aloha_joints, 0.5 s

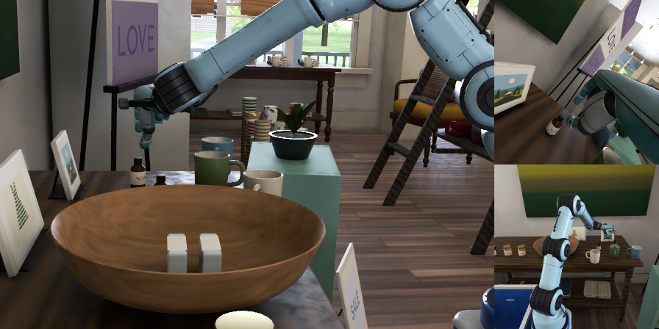R joints -69 31 2 91 89 -49 -63, 704 709 134, 51 14 -85, 82 22 53, 18, tips 18 31 148, 18 81 149, 7 52 88, -12 48 79, -25 46 71. Camera -701 664 404, 96 -13 -23, -13 -99 4
[-1.207, 0.543, 0.035, 1.585, 1.558, -0.857, -1.095, 0.16, 0.018, 0.031, 0.148, 0.018, 0.081, 0.149, 0.007, 0.052, 0.088, -0.012, 0.048, 0.079, -0.025, 0.046, 0.071]

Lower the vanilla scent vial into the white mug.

[-1.138, 0.617, -0.041, 1.469, 2.002, -0.754, -1.522, 0.16, 0.018, 0.031, 0.148, 0.018, 0.081, 0.149, 0.007, 0.052, 0.088, -0.012, 0.048, 0.079, -0.026, 0.046, 0.071]
